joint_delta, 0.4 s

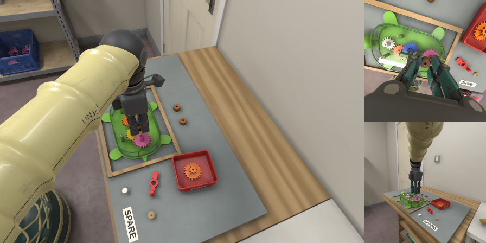R joints 129 42 56 101 -64 -80 -123, 746 -221 111, 1 0 -100, -16 -99 0, 23. Torso joints 462. Camera 668 -559 594, 32 49 -81, 88 -48 6

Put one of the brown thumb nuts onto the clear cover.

R480533544576471492190477
